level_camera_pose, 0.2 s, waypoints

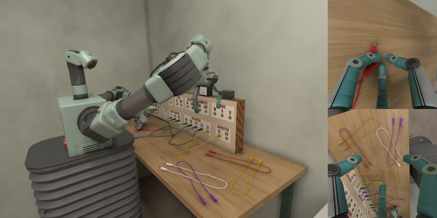R 157 179 736, 6 100 -2, -98 7 18, 95, tips 0 -56 147, 48 28 146, -48 28 146. L -243 489 1403, -57 78 27, -70 -63 33, 16, tips 0 18 147, 13 -3 145, -15 -9 147. Base. Camera 1330, -1 24 97, 100 6 0
R539545434506600498402507518095t500500500i500500500m500500500 L439622601443578527430437533016t500500500i500500500m500500500 B500500500

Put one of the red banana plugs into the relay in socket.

R539545434507600499402507518096t500499500i501501500m500501500 L442623599443578527430437534021i504491503m499500500
